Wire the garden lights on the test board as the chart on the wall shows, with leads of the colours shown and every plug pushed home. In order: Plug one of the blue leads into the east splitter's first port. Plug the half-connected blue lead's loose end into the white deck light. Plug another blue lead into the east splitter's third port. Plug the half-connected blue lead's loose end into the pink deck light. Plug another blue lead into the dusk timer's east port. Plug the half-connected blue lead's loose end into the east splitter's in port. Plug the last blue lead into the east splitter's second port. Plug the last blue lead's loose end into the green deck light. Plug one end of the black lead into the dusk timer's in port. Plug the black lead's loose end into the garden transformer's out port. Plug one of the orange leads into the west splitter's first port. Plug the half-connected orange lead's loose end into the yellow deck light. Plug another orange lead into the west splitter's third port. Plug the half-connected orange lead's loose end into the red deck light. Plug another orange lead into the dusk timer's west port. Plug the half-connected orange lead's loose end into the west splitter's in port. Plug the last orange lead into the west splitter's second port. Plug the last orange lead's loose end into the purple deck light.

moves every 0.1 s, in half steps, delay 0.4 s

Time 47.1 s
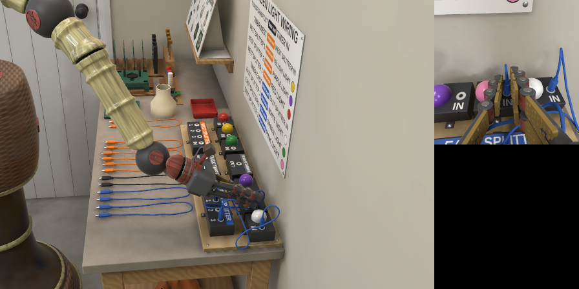C531 R529696500590543506509496400018e402592535

R496498502499500507500
R493498502499500517500
R490494502499500530500
R480484502502500538500
R463462498507498542500
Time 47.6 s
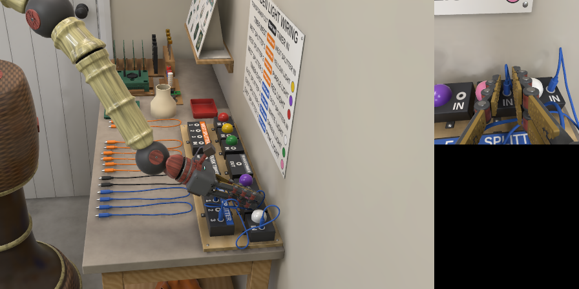C531 R529697500590543506509496400019e402592535

R444440493514498543500
R426412489517496540500
R414398491516494537500
R393410498512492536500
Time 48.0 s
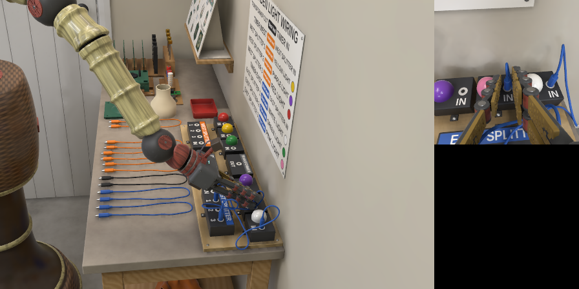C531 R526695500579561507509499400019e405578534

R374440508509492539500
R361472515505492538500
R360492517501490537500
R357516520498490537500
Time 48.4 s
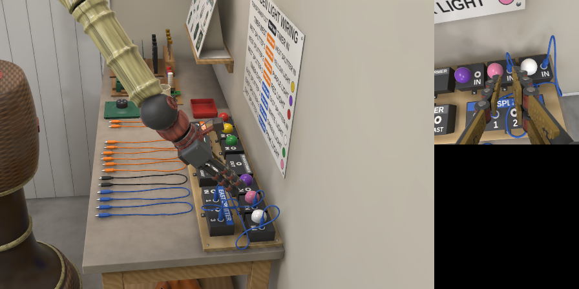C531 R512679498561578516511512401019e400555532

R359530521494490536500
R363542522491492536500
R367550523488492534500
R373564522485492534500
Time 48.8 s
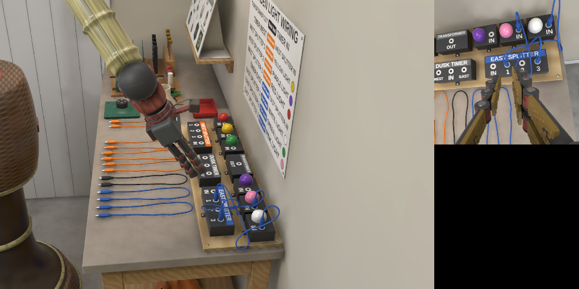C531 R485674501539590520512516402019e391542534

R381574522481494533500
R398574520480496530500
R419564516481496523500
R443546513486498517500
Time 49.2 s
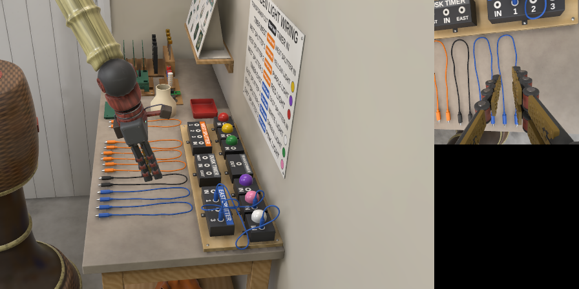C531 R458683504517597515514512402019e388538536

R462528508490498512500
R479510503
hold
hold
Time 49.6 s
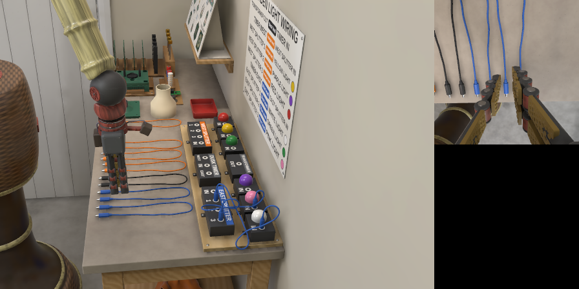C531 R440698508499600503516503401019e391541538

R499498502
hold
hold
R496510502
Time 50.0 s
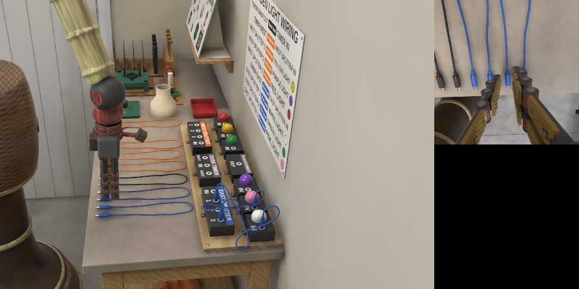C531 R436700508495600499516500401019e392542539

R496526502
R494540501500502500500
R498542499
R497536500
